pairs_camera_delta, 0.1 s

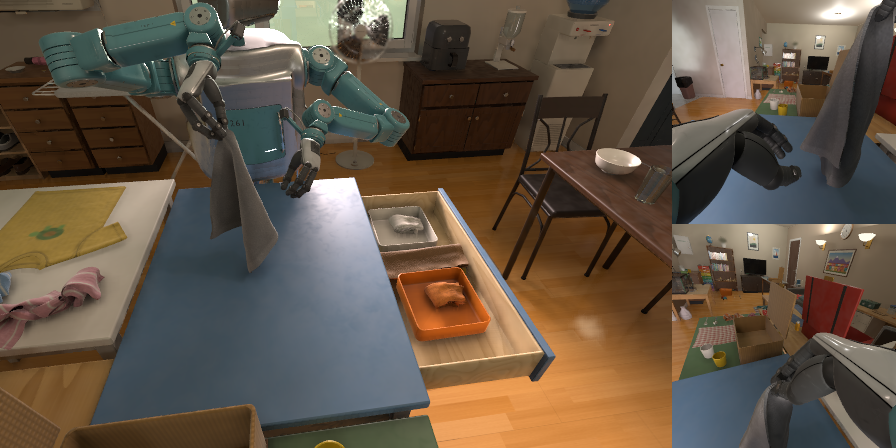R -226 -180 694, 46 85 26, -58 51 -63, 0, tips 13 39 124, 21 48 125, 4 48 126. L -119 -89 891, -58 80 12, -50 -47 73, 23, tips 15 -28 124, 21 -66 125, 4 -66 125. Base. Camera 785, 1 -78 -63

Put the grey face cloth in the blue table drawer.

R: position x=+0 y=+0 z=+0 rotation rx=+0.0 ry=+0.1 rz=+0.0 thumb thumb_x=+7 thumb_y=+39 thumb_z=-22 index index_x=-4 index_y=-25 index_z=-14 middle middle_x=+2 middle_y=-14 middle_z=-9 | L: position x=-12 y=+2 z=-1 rotation rx=-2.2 ry=-7.4 rz=-1.6 thumb thumb_x=+0 thumb_y=+0 thumb_z=+0 index index_x=+0 index_y=+0 index_z=+0 middle middle_x=+0 middle_y=-1 middle_z=+0 | base forward=+0 left=+0 turn_left=+0.0
